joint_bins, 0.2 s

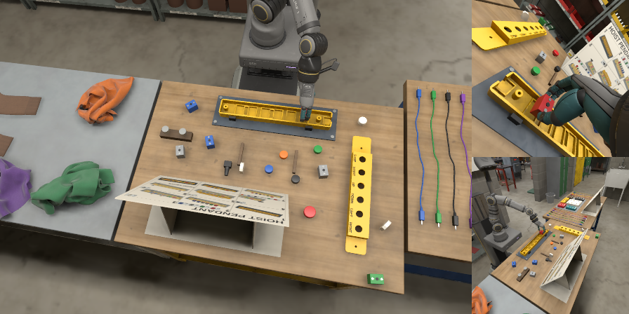R joints -63 4 -35 114 -29 33 51, 465 176 68, 1 0 -100, 100 -3 1, 30, tips 11 18 104, 20 60 105, 5 61 105. Torso joints 388. Base. Camera 1036 112 1035, -37 -13 -92, -17 98 -7

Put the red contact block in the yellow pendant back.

129 129 128 129 127 126 129 49 128 128 128 128 128 128 128 128 128 128 128 128 128
